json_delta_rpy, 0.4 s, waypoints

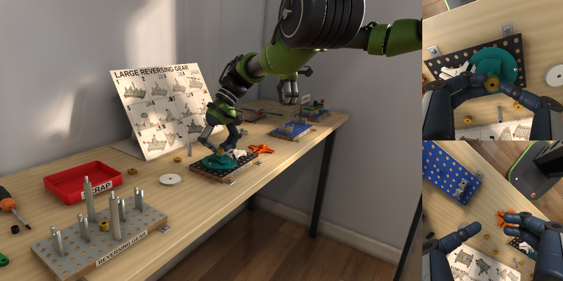R 373 -275 952, 0 0 -100, -69 72 0, 33, tips 0 -26 129, 12 24 130, -12 24 130. L 424 34 858, 0 -1 -100, 35 94 -1, 16, tips 0 18 129, 12 -16 130, -12 -15 130. Base. Camera -19 660 1177, 57 -75 -35, -79 -61 2

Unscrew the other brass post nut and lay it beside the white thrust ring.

{"right": {"position": {"x": 0.3, "y": -0.1, "z": -0.1}, "thumb": {"thumb_x": 0.0, "thumb_y": -0.5, "thumb_z": 0.0}, "index": {"index_x": 0.0, "index_y": 0.1, "index_z": -0.1}, "middle": {"middle_x": 0.0, "middle_y": 0.1, "middle_z": -0.1}}, "left": {"position": {"x": -1.1, "y": -0.4, "z": 0.4}, "rotation": {"roll": 0.4, "pitch": 0.2, "yaw": 65.2}, "grip": 0.01, "thumb": {"thumb_x": 0.0, "thumb_y": -6.3, "thumb_z": -2.4}, "index": {"index_x": 0.0, "index_y": 5.6, "index_z": -2.0}, "middle": {"middle_x": 0.0, "middle_y": 4.4, "middle_z": -2.0}}, "base": {"forward": -0.1, "left": -0.1, "turn_left": 0.0}}
